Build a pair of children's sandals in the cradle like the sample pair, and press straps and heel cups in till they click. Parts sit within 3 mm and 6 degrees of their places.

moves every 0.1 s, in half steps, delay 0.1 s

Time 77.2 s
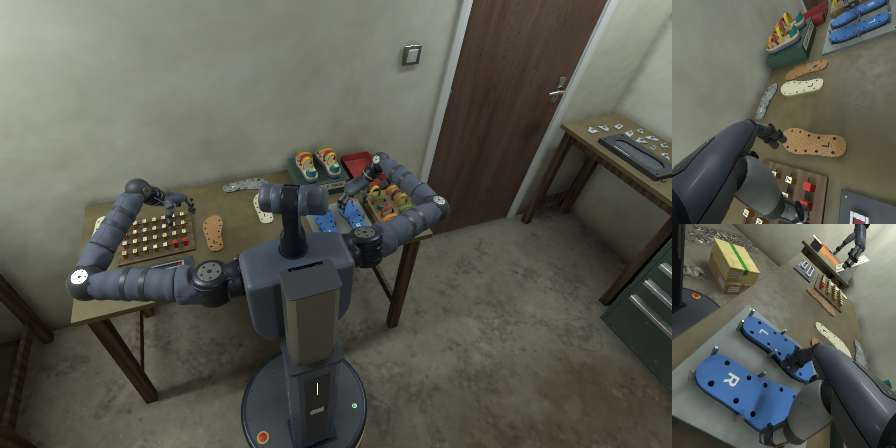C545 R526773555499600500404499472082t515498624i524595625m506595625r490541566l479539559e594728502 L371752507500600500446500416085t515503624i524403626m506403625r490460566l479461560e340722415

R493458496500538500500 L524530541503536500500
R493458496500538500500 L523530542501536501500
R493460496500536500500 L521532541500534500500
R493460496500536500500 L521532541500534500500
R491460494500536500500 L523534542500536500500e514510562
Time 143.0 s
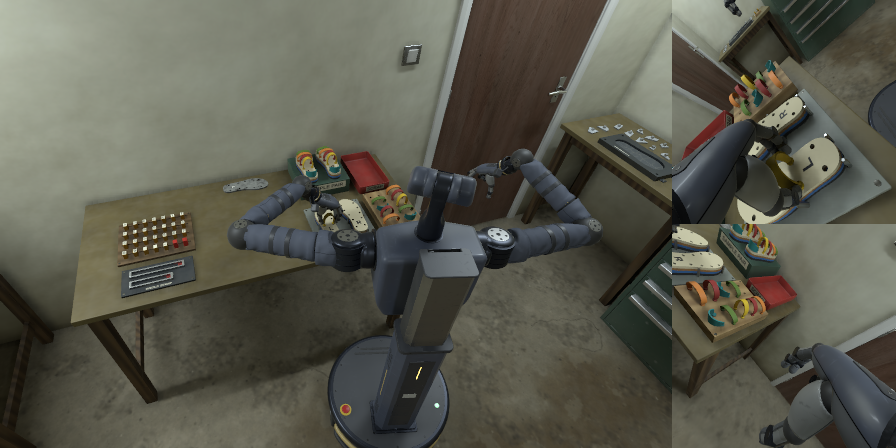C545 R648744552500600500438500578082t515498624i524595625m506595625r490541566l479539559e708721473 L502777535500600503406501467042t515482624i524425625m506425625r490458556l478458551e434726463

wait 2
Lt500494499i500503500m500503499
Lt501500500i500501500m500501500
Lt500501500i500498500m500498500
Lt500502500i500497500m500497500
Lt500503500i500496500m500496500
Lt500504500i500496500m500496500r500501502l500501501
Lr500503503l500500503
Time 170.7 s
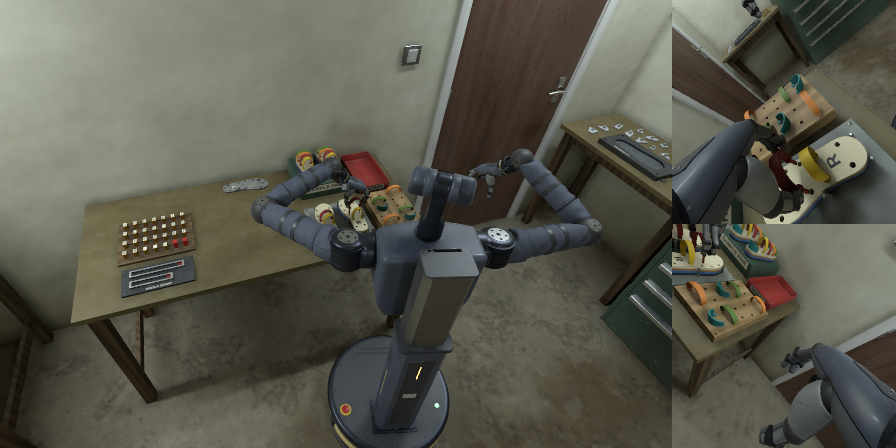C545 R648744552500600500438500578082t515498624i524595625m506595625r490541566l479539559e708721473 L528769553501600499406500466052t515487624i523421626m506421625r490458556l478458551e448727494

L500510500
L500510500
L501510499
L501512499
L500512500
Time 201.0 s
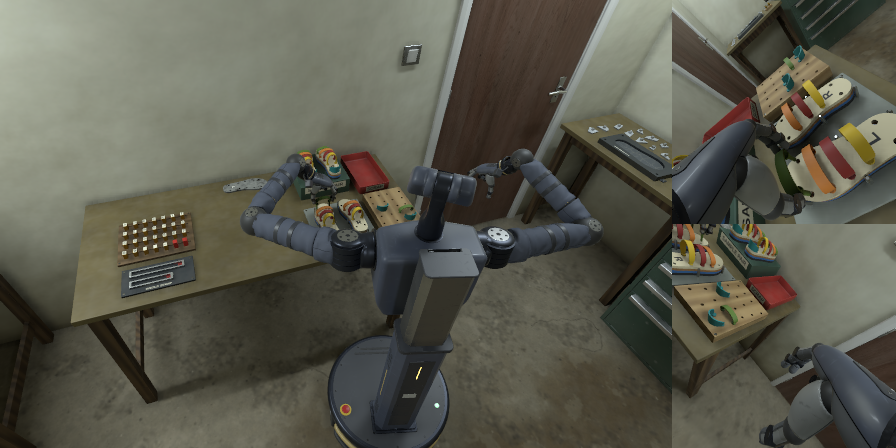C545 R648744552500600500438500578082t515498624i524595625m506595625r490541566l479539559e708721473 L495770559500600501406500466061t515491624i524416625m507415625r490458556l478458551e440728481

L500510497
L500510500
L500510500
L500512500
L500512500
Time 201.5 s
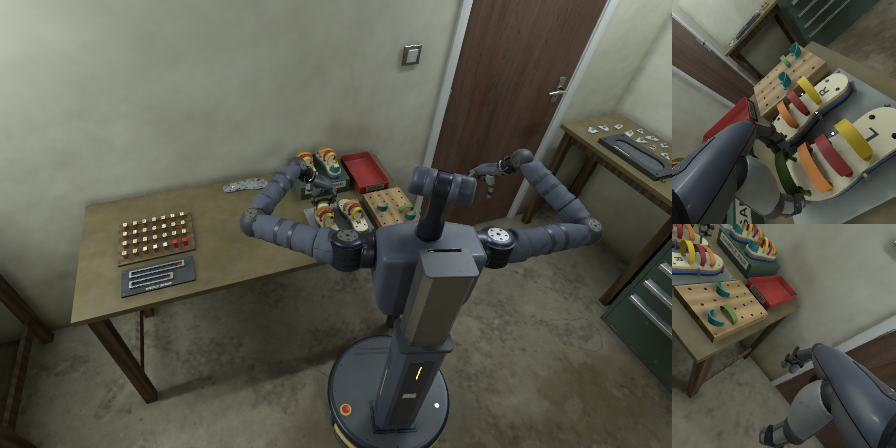C545 R648744552500600500438500578082t515498624i524595625m506595625r490541566l479539559e708721473 L495773558499600503406500467061t515491624i524416625m507415625r490458556l478458551e440729480

L500510500
L500510500
L500510500
L500510500
L500510500
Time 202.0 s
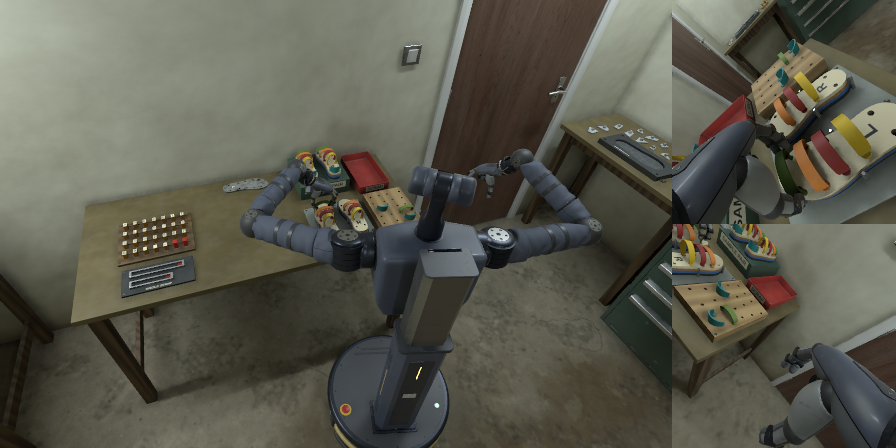C545 R648744552500600500438500578082t515498624i524595625m506595625r490541566l479539559e708721473 L495776558499600503406500467061t515491624i524416625m507415625r490458556l478458551e440730480

L500510500
L501510499
L501510499
L500508500
hold
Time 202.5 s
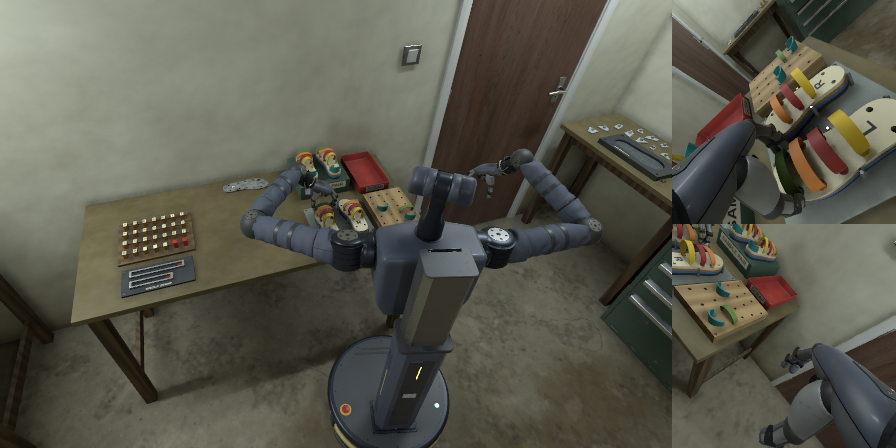C545 R648744552500600500438500578082t515498624i524595625m506595625r490541566l479539559e708721473 L495779558499600503406500467061t515491624i524416625m507415625r490458556l478458551e440731480

hold
Lt500491500i499504500m500504500
Lt500497500i500501500m500501500
Lt500501500i500499500m500499500
Lt500502500i500498500m500498500
Lt500503500i500497500m500497500
Lt500504500i500496500m500496500
Lm500497500r500501502l500501501
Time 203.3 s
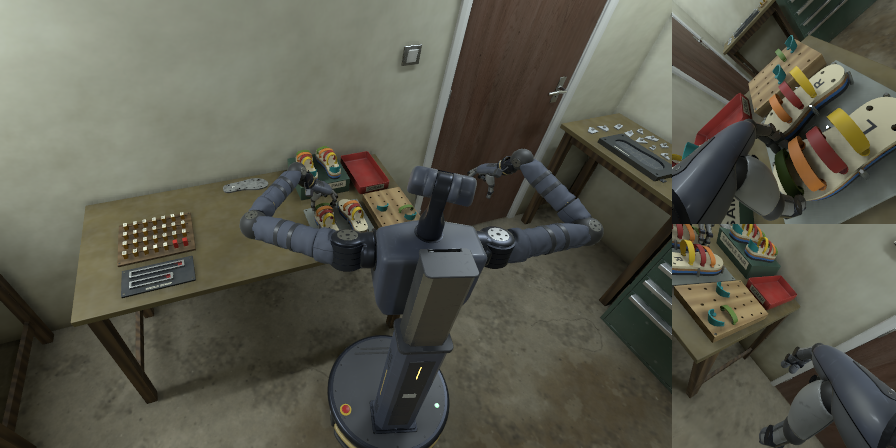C545 R648744552500600500438500578082t515498624i524595625m506595625r490541566l479539559e708721473 L495779558499600503406500467067t515494624i524413625m507412625r490458556l478458551e440731480

Lr500501504l500502504
Ll501503504
Lt500499500r500501506l501501505
L500496500t500499500
L500476500r500501505l500499503
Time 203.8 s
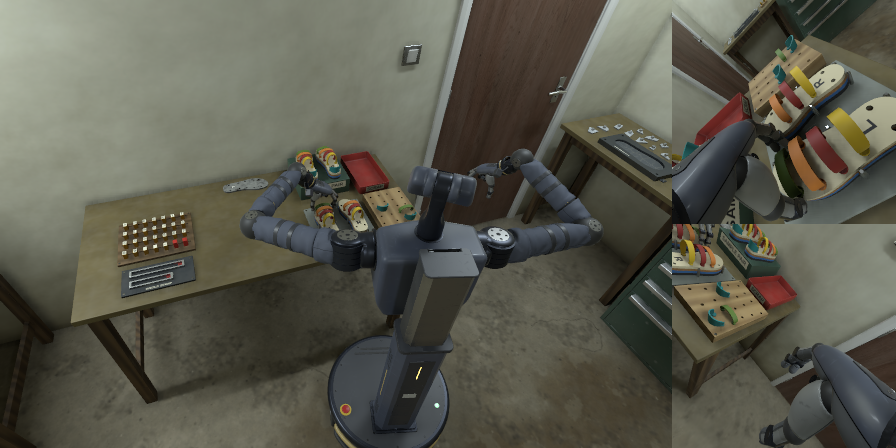C545 R648744552500600500438500578082t515498624i524595625m506595625r490541566l479539559e708721473 L495779558499600503406500467072t515497624i524410625m507410625r490459562l479461556e440731480

L501454499r500500502l500500502
L507442499r500500502e500478506
L518442501
L547452504l501500501
L575464507
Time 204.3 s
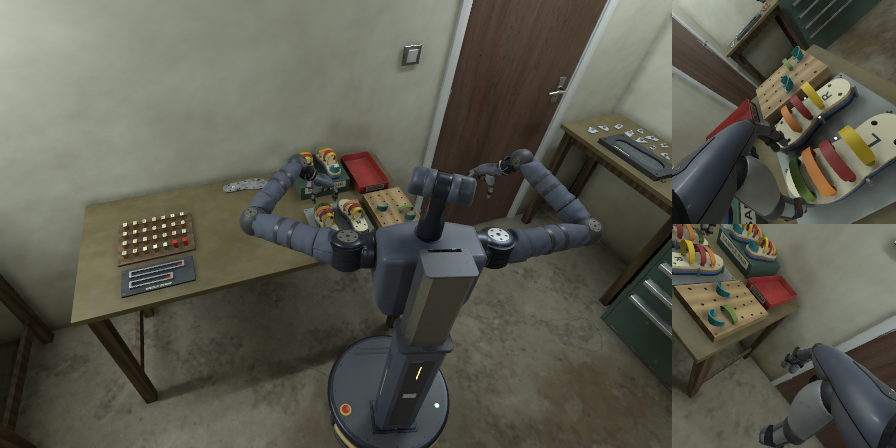C545 R648744552500600500438500578082t515498624i524595625m506595625r490541566l479539559e708721473 L498766558499600503406500466071t515496624i524410625m507410625r490460566l478461559e441727483

L592476507497500500500
L600484507e531492554
L606490507e536494555
L606494507e541494558
L605498505e547498558
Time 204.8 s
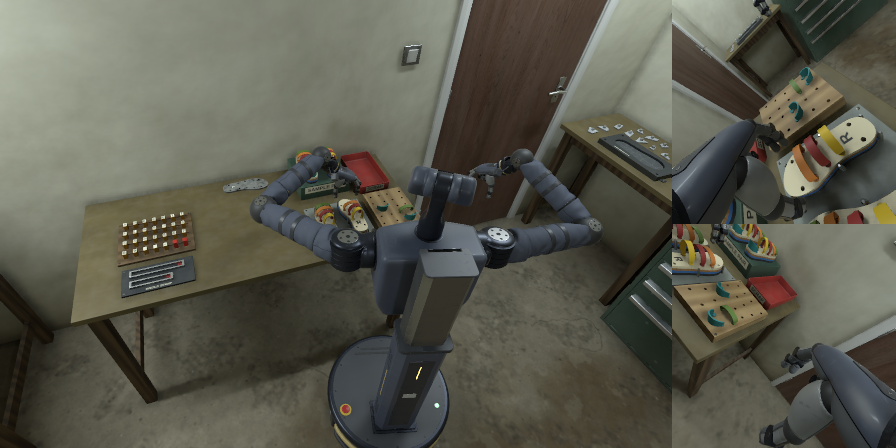C545 R648744552500600500438500578082t515498624i524595625m506595625r490541566l479539559e708721473 L524761560499600501406500467071t515496624i524410625m507410625r490460566l479461560e450725497

Re500502500 L603500507e550496558
L605500508e554492556
L605500508499498499500
L606498507
L603506507
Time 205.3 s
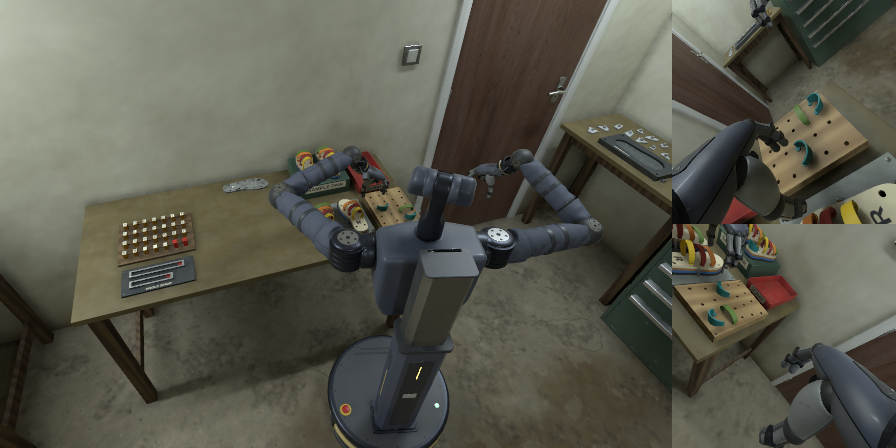C545 R648744552500600500438500578082t515498624i524595625m506595625r490541566l479539559e708721473 L552761562499600500406500466071t515496624i524410625m507410625r490460566l479461560e466724513

L603510507
L600514507e578500543
L593524505e574500536
L579532505
L550538504
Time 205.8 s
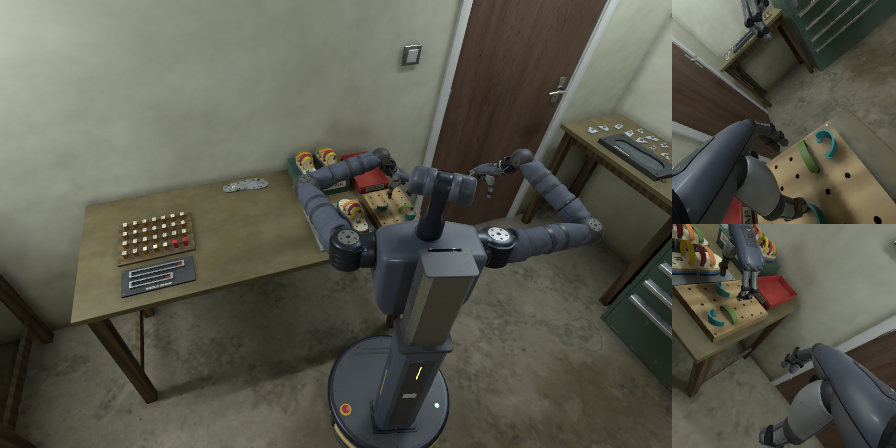C545 R648745552500600500438500578082t515498624i524595625m506595625r490541566l479539559e708721473 L578766564499600500406499466071t515496624i524410625m507410625r490460566l479461560e486725523

L521538501499500499500
L504526499
L500508500501500499500
hold
L499500499
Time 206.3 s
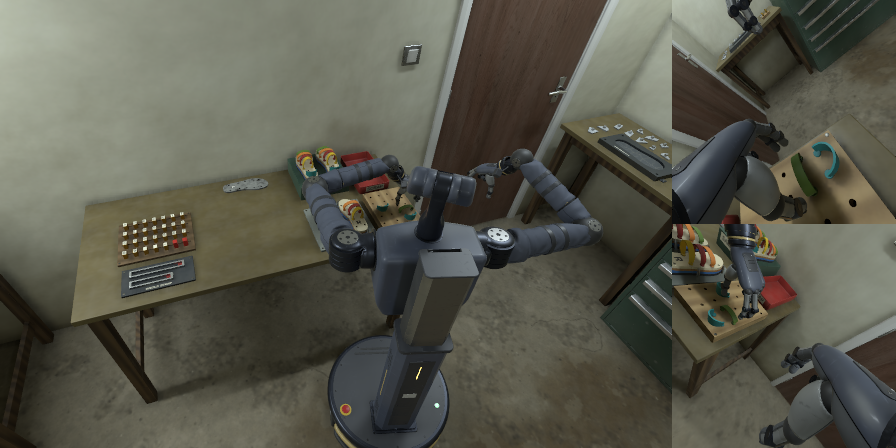C545 R648744552500600500438500578082t515498624i524595625m506595625r490541566l479539559e708721473 L583772564500600500406500466071t515496624i524410625m507410625r490460566l479461560e488728524

L499502499
L503514497
L507526493
L506536494
L503536497
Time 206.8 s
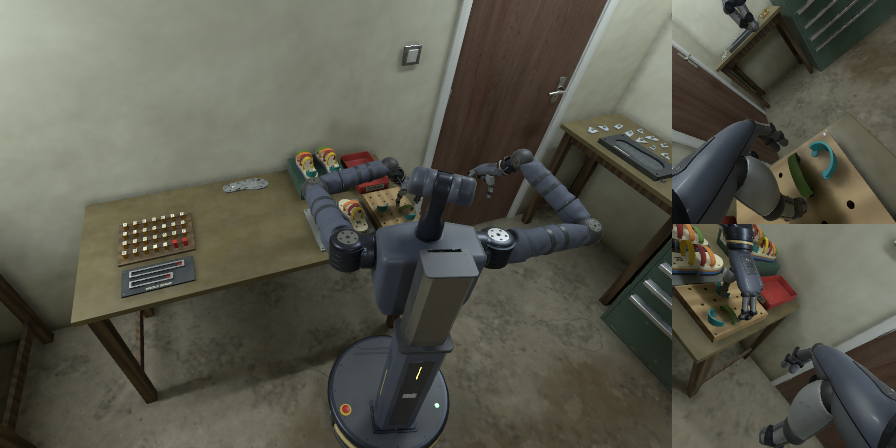C545 R648744552500600500438500578082t515498624i524595625m506595625r490541566l479539559e708721473 L584776563500600500406500466071t515496624i524410625m507410625r490460566l479461560e488731524

L500530500
L500522500
L500512500
hold
hold
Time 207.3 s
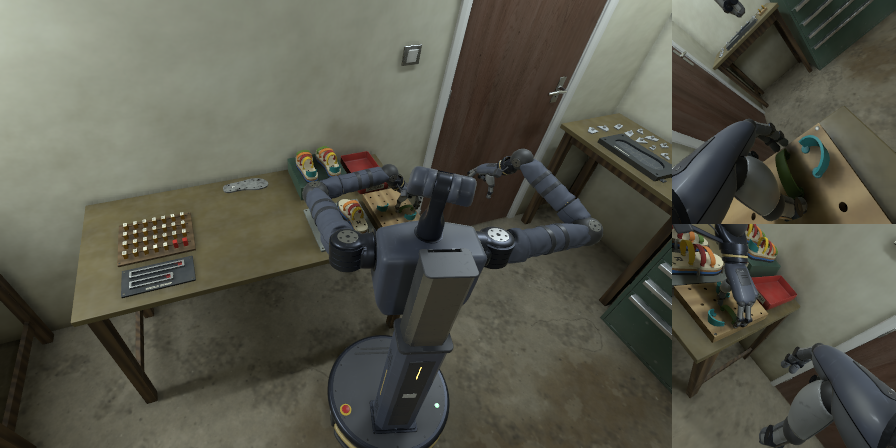C545 R648744552500600500438500578082t515498624i524595625m506595625r490541566l479539559e708721473 L584782563500600500406500466071t515496624i524410625m507410625r490460566l479461560e488733524

Lt500495500i500506500m500504500
Lt500487500i500513500m500512500
Li500513500m500512500
Lt500499500i499501500m500501500
Lt500494500i499501500r500500499l500500499
Lt501488500i499502500m500501499r500500497l500500497
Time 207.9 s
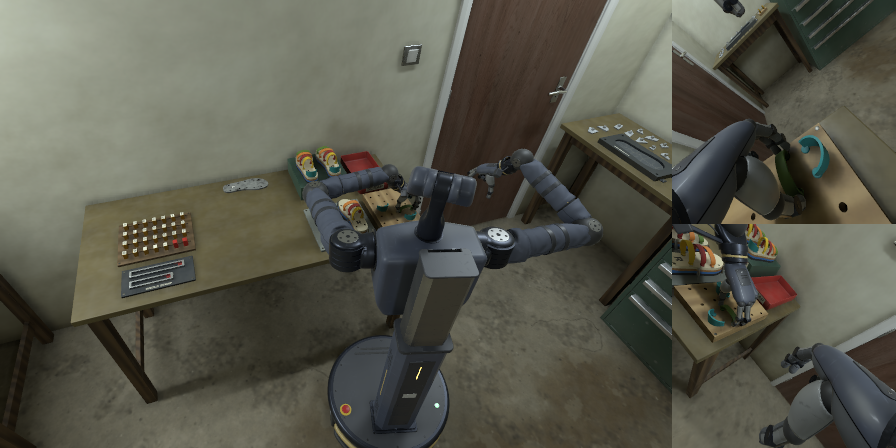C545 R648744552500600500438500578082t515498624i524595625m506595625r490541566l479539559e708721473 L584782563500600500406500466063t515494624i524417625m507416626r490460566l479461560e488733524

L500496500t501486499i499505500m500504499
L500474500i499506500m500505499r500500497l501500497
L499446499i499508499m500506499r500500497e497468503
L494420500r500500497l501499498e494452503
L487406501i500507500r500500497l500500498e493450501
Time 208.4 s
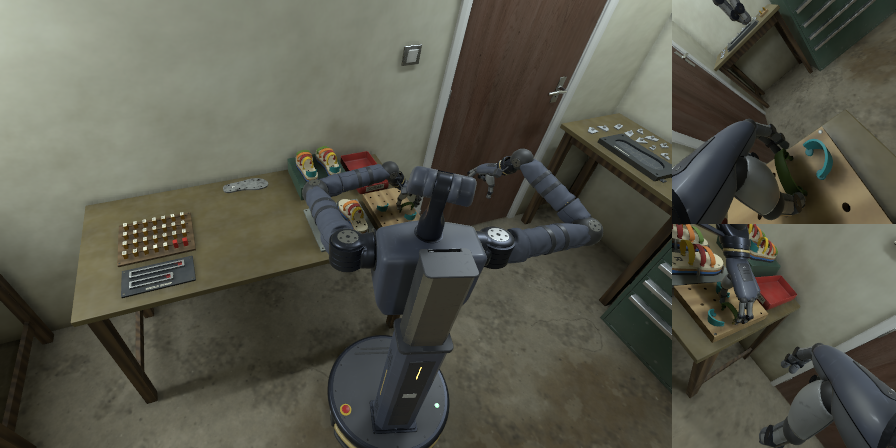C545 R648744552500600500438500578082t515498624i524595625m506595625r490541566l479539559e708721473 L584774563500600500406500466061t515491624i524416625m507415625r490460562l479461555e488728524

L466416503e476462493
L442434504t500488500r500499497l500500498e456472485
L415460506e438486475
L397478508e428498465
L387492509r499499498l500499499e422504457
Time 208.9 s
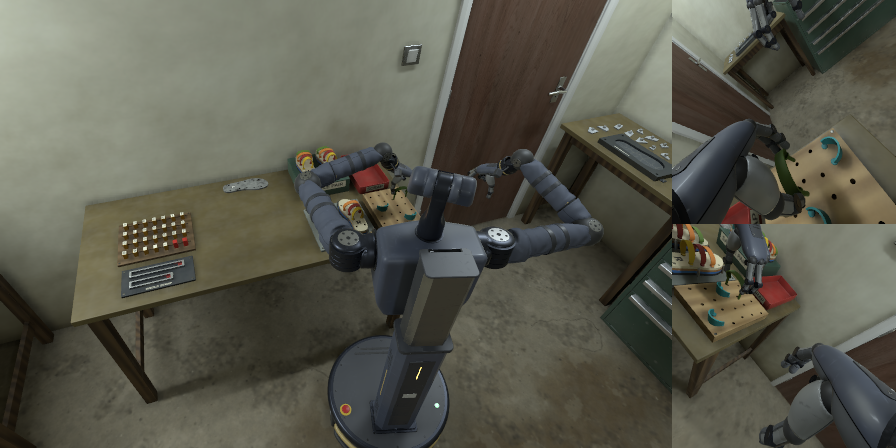C545 R648744552500600500438500578082t515498624i524595625m506595625r490541566l479539559e708721473 L569757564500600501406500466061t515491625i524416625m507415625r490459558l479460553e475721519

L387498509
L387500509
L388502508r500498499l500499499
L390506509500498500500
L393514509e450510451
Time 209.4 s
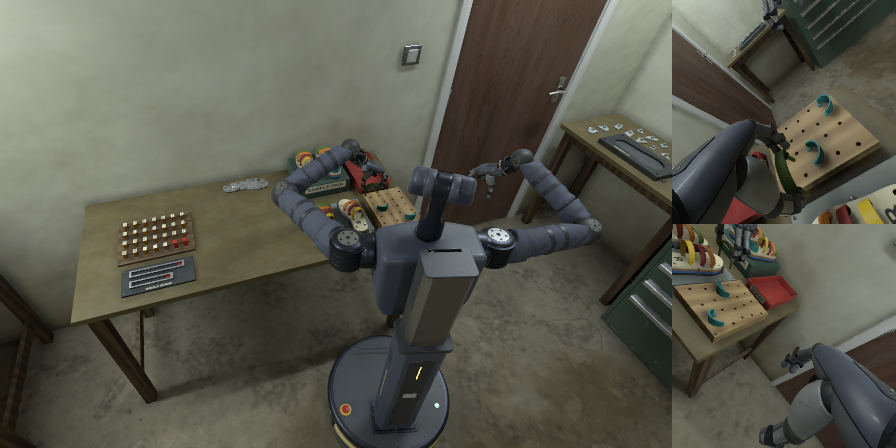C545 R648744552500600500438500578082t515498624i524595625m506595625r490541566l479539559e708721473 L539757567500600501406501466061t515491625i524416625m507415625r490457556l478459551e458725506

Re500500500 L408532507e462512459
L431550505e472520466
L460558503e484526479
L486550503e496518493
L497532500
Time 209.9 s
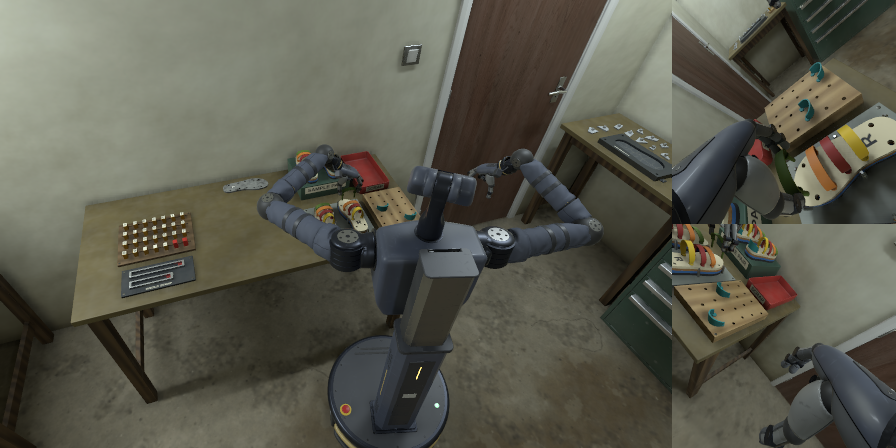C545 R648744552500600500438500578082t515498624i524595625m506595625r490541566l479539559e708721473 L521767568501600501406501465061t515491625i524416625m507415625r490457556l478458551e451729498

hold
hold
hold
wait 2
L503500500
hold
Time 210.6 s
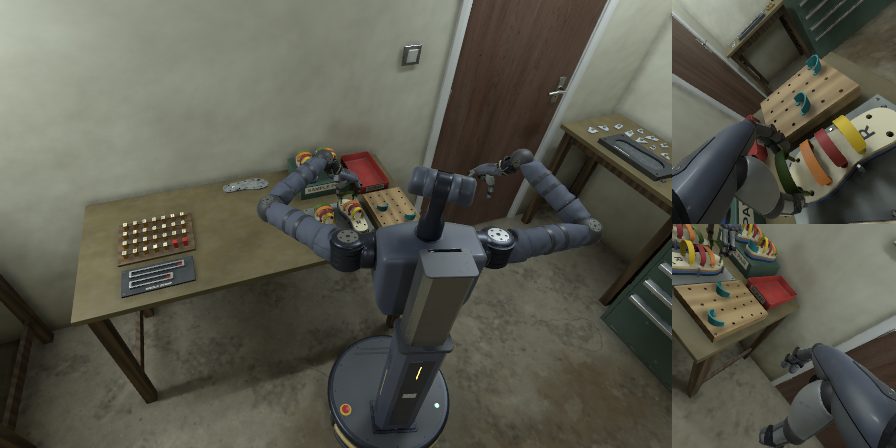C545 R648744552500600500438500578082t515498624i524595625m506595625r490541566l479539559e708721473 L521770568500600501406501465061t515491625i524416625m507415625r490457556l478458551e451730498

hold
hold
L500502500497500500500
L501504499497502500500
L501508499497502500500
L500510497
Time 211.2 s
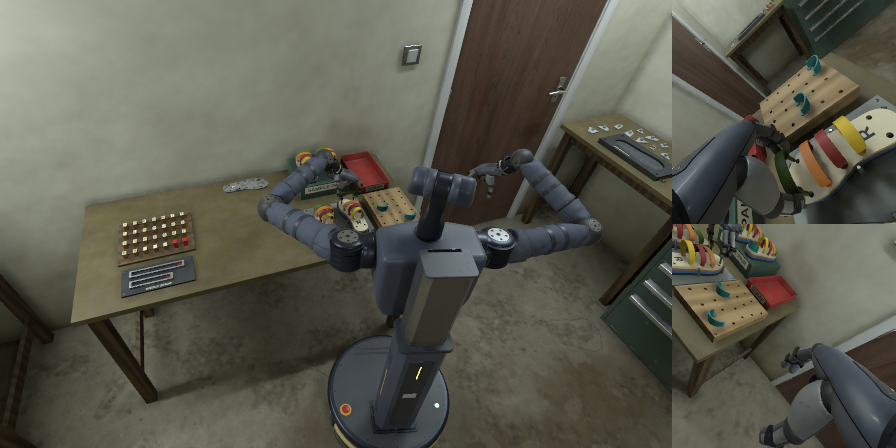C545 R648744552500600500438500578082t515498624i524595625m506595625r490541566l479539559e708721473 L521771568500600499406500466061t515491625i524416625m507415625r490457556l478458551e452730499

L499512499
L499510499
L500510500
L500510500
L500510500
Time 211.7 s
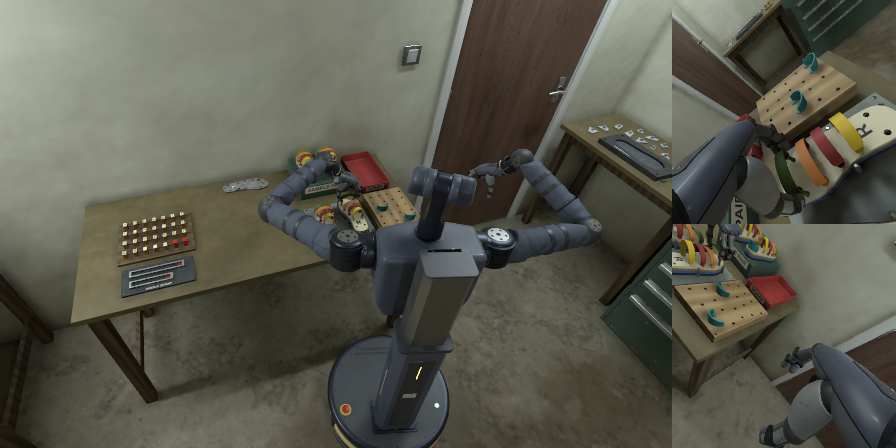C545 R648744552500600500438500578082t515498624i524595625m506595625r490541566l479539559e708721473 L521774568500600499406500466061t515491625i524416625m507415625r490457556l478458551e452731499

L500510500
L500510500
L500512500
L500512500
L500510500
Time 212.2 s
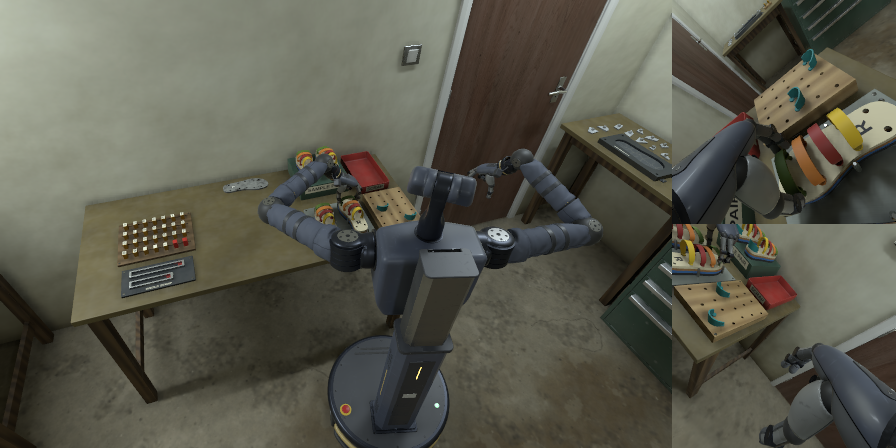C545 R648744552500600500438500578082t515498624i524595625m506595625r490541566l479539559e708721473 L521776568500600499406500466061t515491625i524416625m507415625r490457556l478458551e452733499

L500510500
L500510500
L500508500
hold
hold
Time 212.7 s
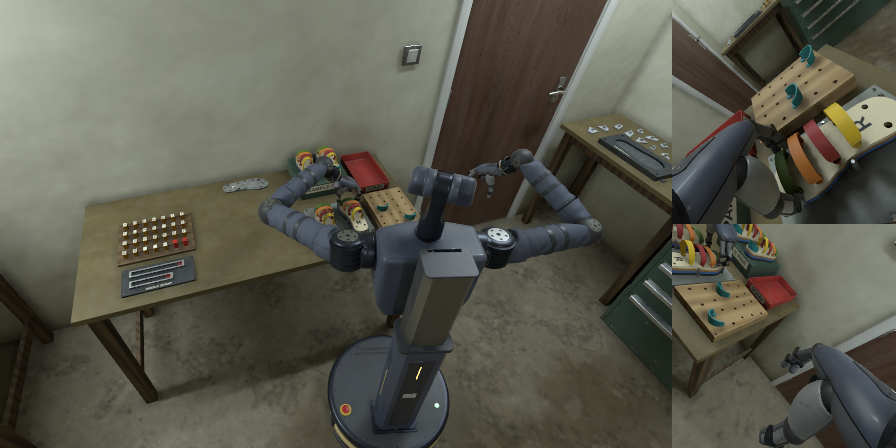C545 R648744552500600500438500578082t515498624i524595625m506595625r490541566l479539559e708721473 L521779568500600499406500466061t515491625i524416625m507415625r490457556l478458551e452734499

Lt501494500i499503500m500503500
Lt501500500i500501500m500501500
Lt500501500i500498500m500498500
Lt500502500i500497500m500497500
Lt500503500i500496500m500496500
Lt500503500i500497500m500497500
Li500497500m500498500r500500503l500501501
Lr500503506l501502505
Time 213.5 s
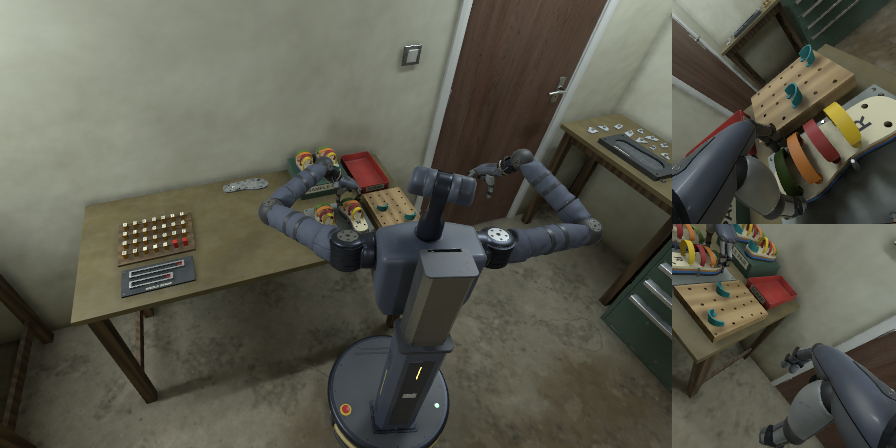C545 R648744552500600500438500578082t515498624i524595625m506595625r490541566l479539559e708721473 L521779568500600499406500466070t516496625i524412625m507411625r490457556l478458551e452734499

Lr500501504l500501504
Lr500502505l501502504
L499488499i499500500r500501505l501502503
L499466499r500502503l501501503
L503450500r500500502
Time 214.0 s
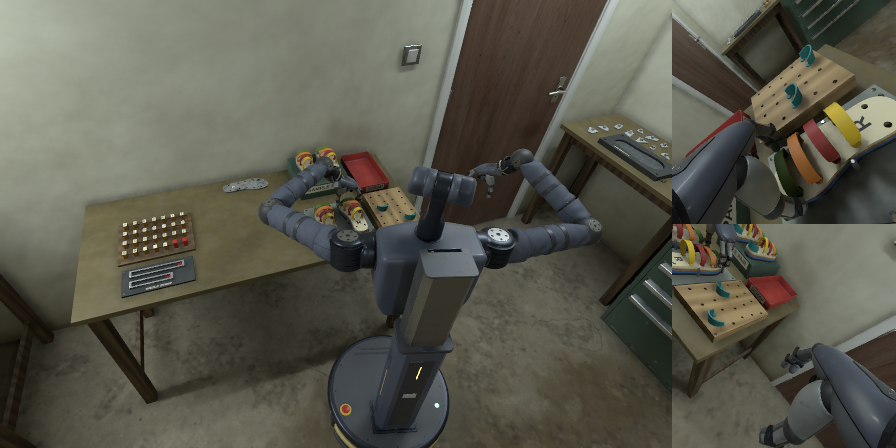C545 R648744552500600500438500578082t515498624i524595625m506595625r490541566l479539559e708721473 L521777568500600499406500466072t516496625i524410626m507410625r490460564l479462557e452733499

L508446500t499500500
L523454500l500500501e509476514
L545466500e517478523
L571478497
L589488495
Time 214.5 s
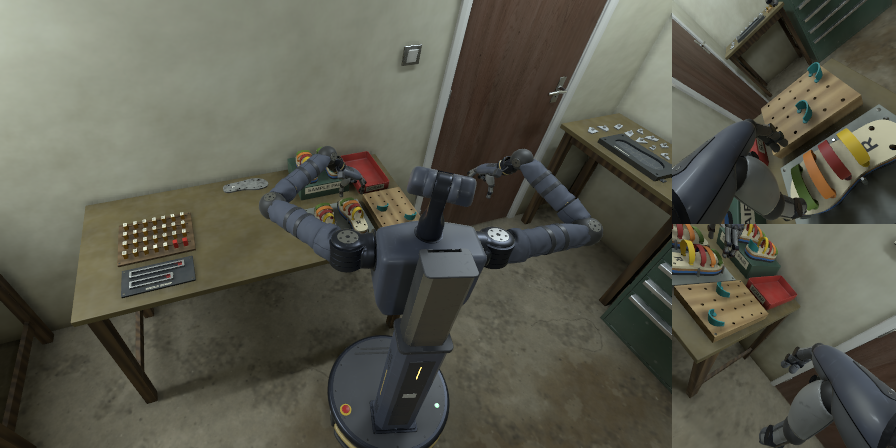C545 R648744552500600500438500578082t515498624i524595625m506595625r490541566l479539559e708721473 L528766568500600499406500466072t515496625i523410625m507410625r490460566l479462559e456728503

L599496497501500501500
L600502498
L592510498e547494538
L576518497501500499500e543502531
L552526498e527508518
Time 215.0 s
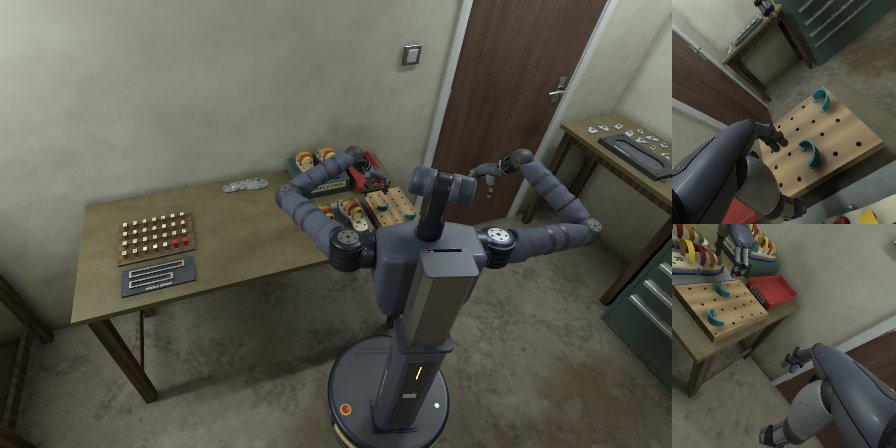C545 R648744552500600500438500578082t515498624i524595625m506595625r490541566l479539559e708721473 L553766567499600499406499466072t515496625i523410625m507410625r490460566l479462559e468727514

L527534498e513516507
L508528500
hold
hold
hold
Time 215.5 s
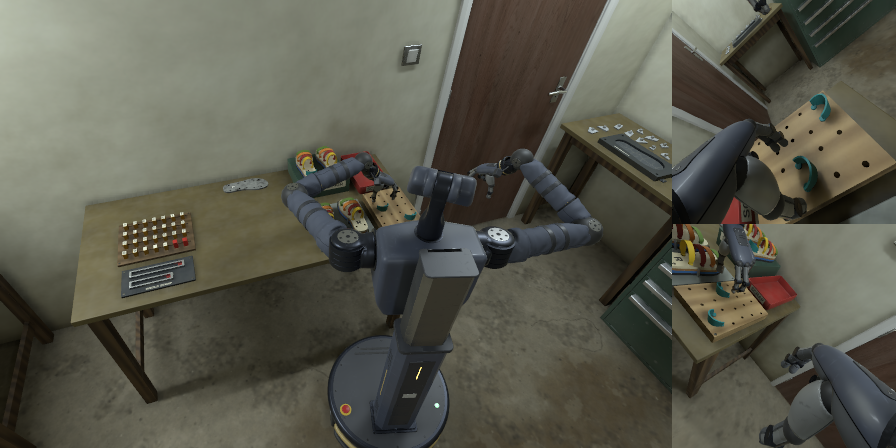C545 R648744552500600500438500578082t515498624i524595625m506595625r490541566l479539559e708721473 L558772567500600499406500466072t515496625i523410625m507410625r490460566l479462559e470730515

L504514496503500500500t500497500i500504500m500504500
L508528491t500496500m500505500
L504536493t500496500i500504500m500505500
L501534499t500496500i500503500m500503500
L500532500t500498500i500501500m500501500
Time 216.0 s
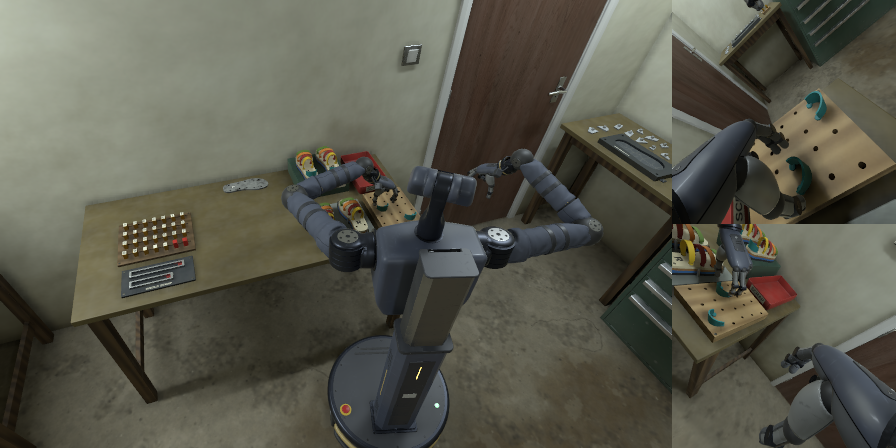C545 R648744552500600500438500578082t515498624i524595625m506595625r490541566l479539559e708721473 L559778566500600501406500466063t515493625i523415625m507415625r490460566l479462559e470733515

L500522500t500494500i500503500m500503500r500500499l500499499
L499512499t500499500i500501500m500501500r500500501l500499501
Lt500495500i500503500m500503500r500500499l500499500
L500500500t500501500i501500500m500499500r500500501l500500501
hold
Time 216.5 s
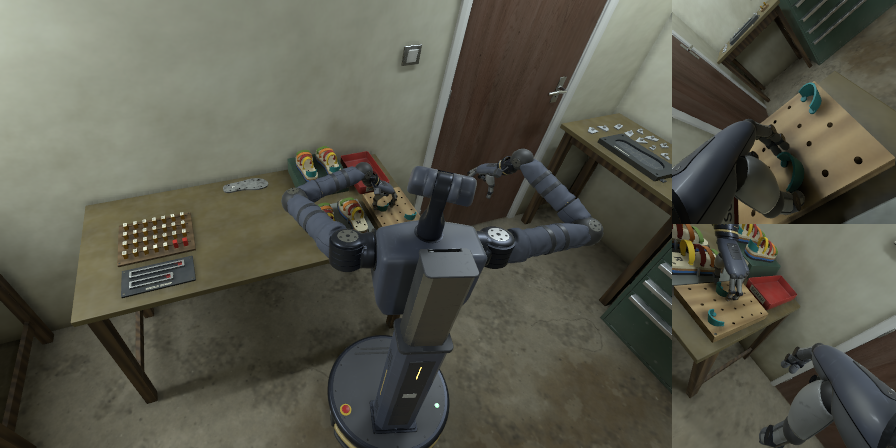C545 R648744552500600500438500578082t515498624i524595625m506595625r490541566l479539559e708721473 L559782566500600501406500466056t515488625i524418625m507418625r490460566l478461559e470735515

Lt500497500i500504500m500504500
Lt500489500i500512500m500512500
Lt500488500i500512500m500512500
Lt500493500i500513500m500508500
Lt500498499i499499500m500502499r500500499
Lt500492498i499499499m500503498r500500498l501500498
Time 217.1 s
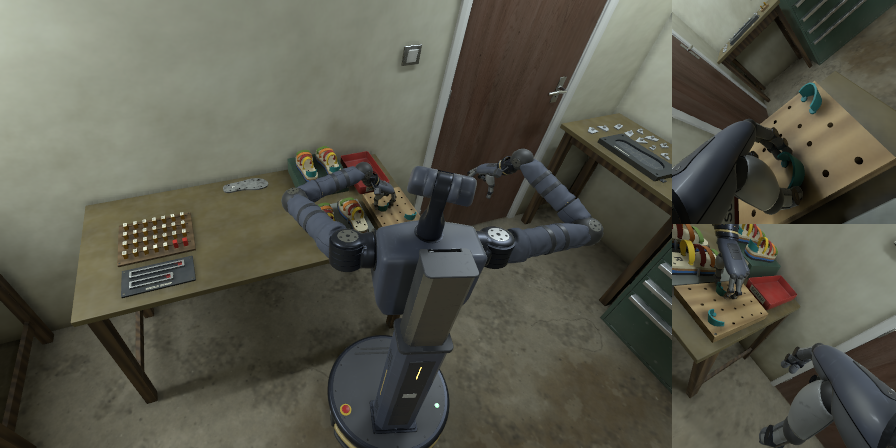C545 R648744552500600500438500578082t515498624i524595625m506595625r490541566l479539559e708721473 L559782566500600501406500466042t515484625i524429626m507425626r490460566l478461560e470735515

Lt501486497i499501498m500504498r500500497
Lt501488498r500500497l501500497
L500496500i500506499m499508498r500500497
L500474500r500500497l501500498
L500446500t500489499r500500497l501500498
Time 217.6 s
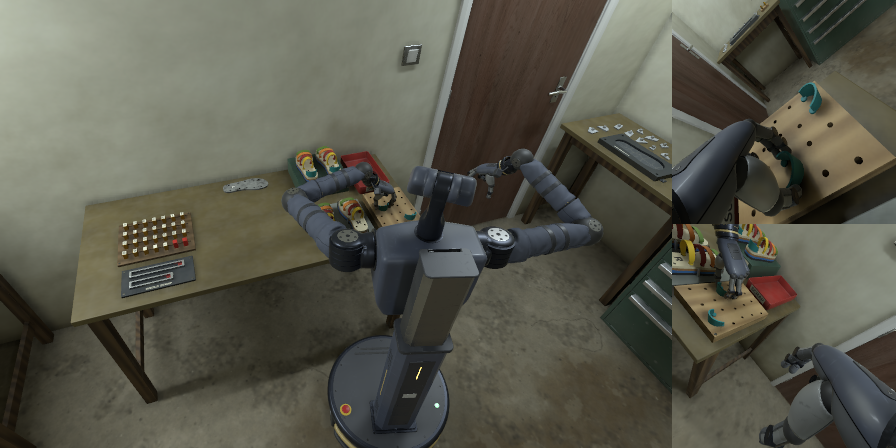C545 R648744552500600500438500578082t515498624i524595625m506595625r490541566l479539559e708721473 L559781566500600501406500466041t515481624i524428625m506424625r490460562l479461556e470734515

L497418497e500458506
L494400494i499504500r500500497l500500498e493446501
L482400485
L466414472r500499498l500500498
L445442456
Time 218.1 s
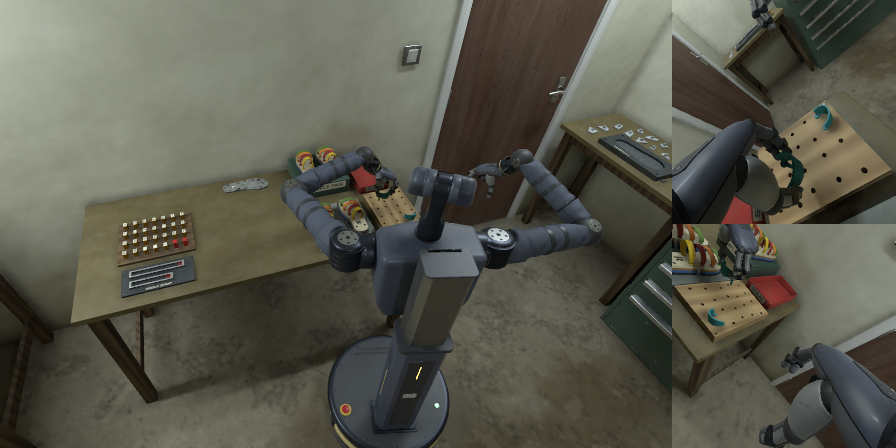C545 R648745552500600500438500578082t515498624i524595625m506595625r490541566l479539559e708721473 L557758564500600501406500466041t515482625i524428625m506425625r490460558l479461553e467722513

L428470445
L416490437t499489498r499499499l500499499
L413498431497500500500
L413502431e427498414
L413500431m501507499r500499499l500499499
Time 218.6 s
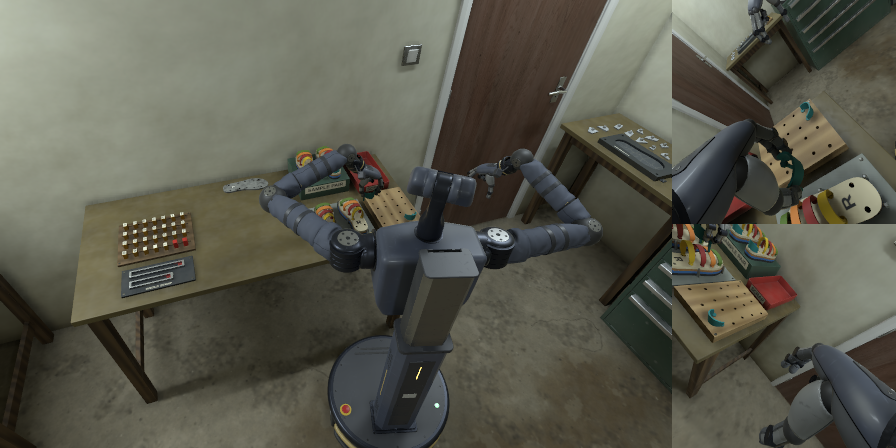C545 R648744552500600500438500578082t515498624i524595625m506595625r490541566l479539559e708721473 L537752548500600501406500466041t514482624i524428625m506425625r490459557l479460552e448722495

L411500431
L412502433
L416510434497498500500
L425524440
L442550454
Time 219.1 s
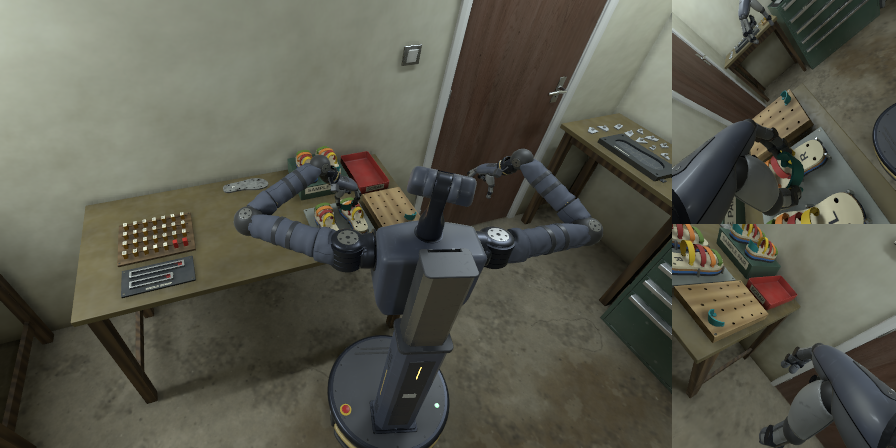C545 R648744552500600500438500578082t515498624i524595625m506595625r490541566l479539559e708721473 L514754530501600500406501465041t514482624i524428625m507425626r490458556l478459551e435722466

L462572470t501490498i500503499m499507498r500499499l500499500
L480572486t501492499i500502500m499506499
L493558496r500499500
L499532499
Li499503499
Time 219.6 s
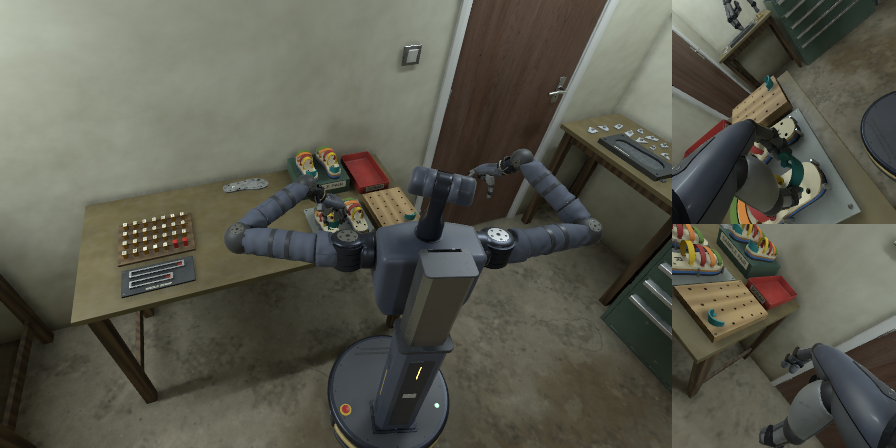C545 R648744552500600500438500578082t515498624i524595625m506595625r490541566l479539559e708721473 L507770524500600499406500465041t515482624i524428626m506424626r490457556l478458551e433724457

L500500500
hold
hold
L500502500503502497500
L500506497506502497500
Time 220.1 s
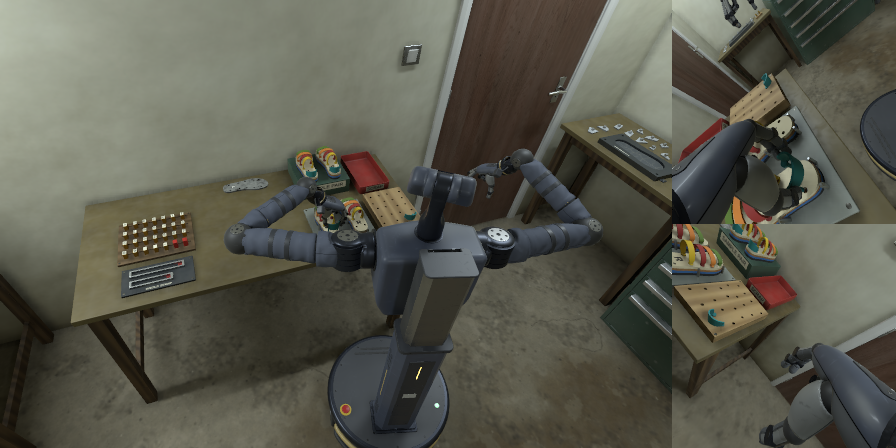C545 R648744552500600500438500578082t515498624i524595625m506595625r490541566l479539559e708721473 L507770524500600500406500465042t515483624i523428625m506424626r490457556l478458551e433724457

L500510497504502499500
L499510499
L500510500
L500510500
L500510500
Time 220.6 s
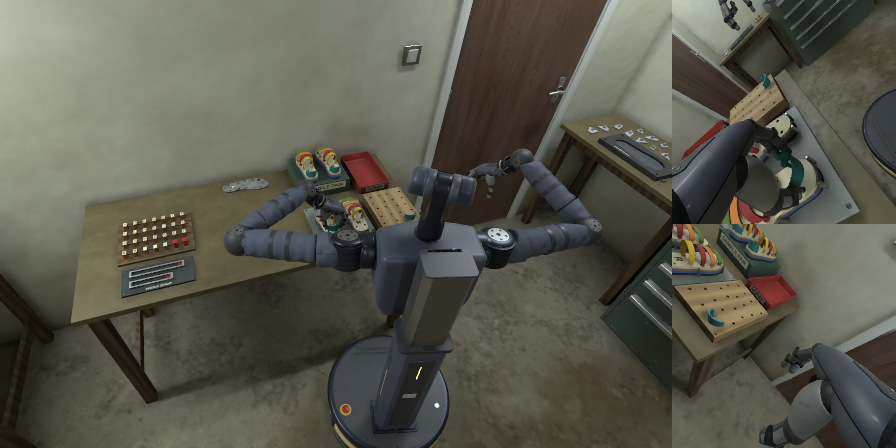C545 R648744552500600500438500578082t515498624i524595625m506595625r490541566l479539559e708721473 L507773524502600502406502466042t515483624i523428625m506424626r490457556l478458551e433724456

L500510500
L500512500
L500512500
L500510500
L500510500
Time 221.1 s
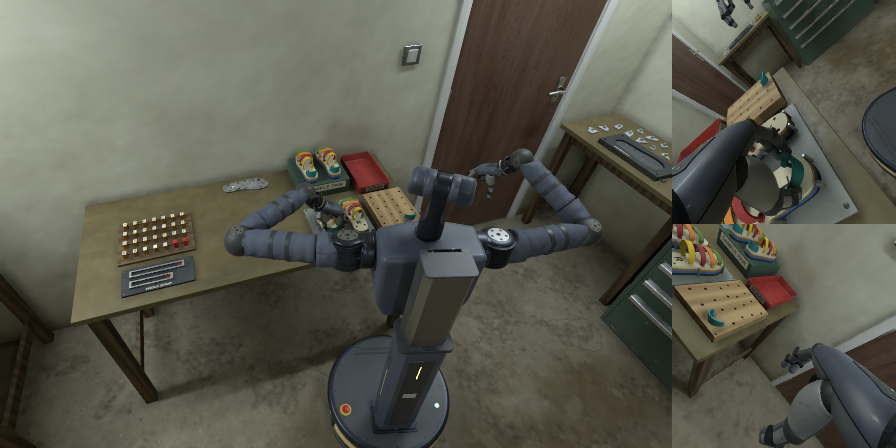C545 R648744552500600500438500578082t515498624i524595625m506595625r490541566l479539559e708721473 L507776524502600502406502466042t515483624i523428625m506424626r490457556l478458551e433725456

L500510500
L500510500
L500510500
L500510500
Lt499489499m501507498
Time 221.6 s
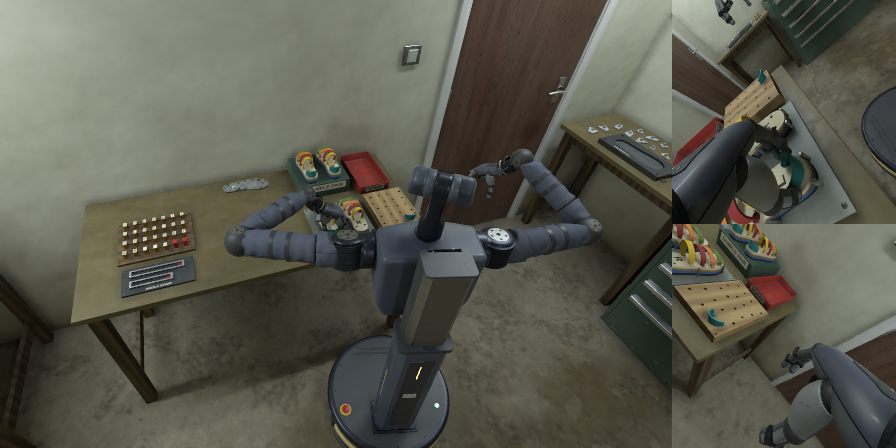C545 R648744552500600500438500578082t515498624i524595625m506595625r490541566l479539559e708721473 L507778524502600502406502466042t515483624i523428625m506424626r490457556l478458551e433725456

L500502500t499488498
Li500504499m500508497
hold
Lt500491499i500503500m500506499
Lt500497500i500501500m500502500
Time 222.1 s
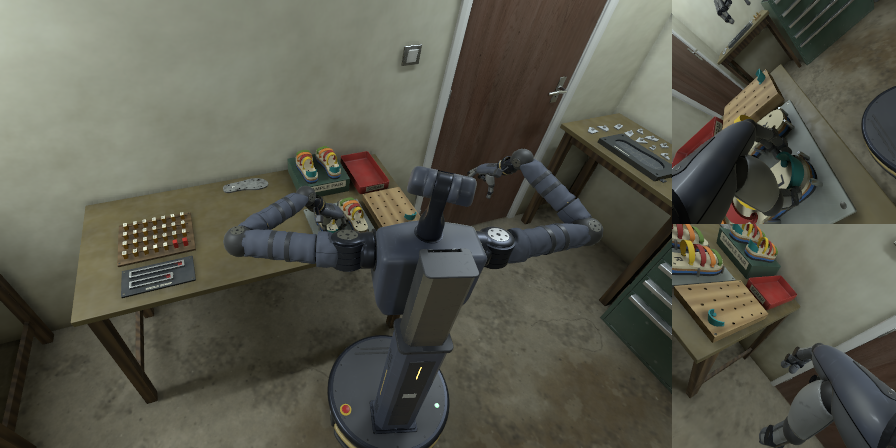C545 R648744552500600500438500578082t515498624i524595625m506595625r490541566l479539559e708721473 L507779524502600502406502466042t514483624i524428625m506425625r490457556l478458551e433725456

Lt500501500i500499500m500499500
Lt500502500i499497500m500498500
Lt500503500i499496500m500497500
Lt500504500i500495500m500496500
Lt500505500i500492500m500494500r500502503l501502502
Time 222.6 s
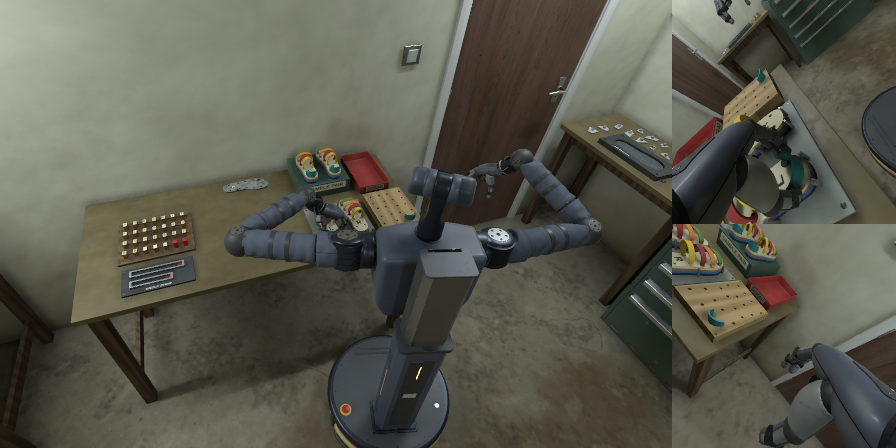C545 R648744552500600500438500578082t515498624i524595625m506595625r490541566l479539559e708721473 L507779524502600502406502466048t514486625i523425625m506422625r490457556l478458551e433725456

Li500493500r500503504l500501503
Lr500502506l501502505
Ll500501503
Ll501502503
Lr500500502l501501503
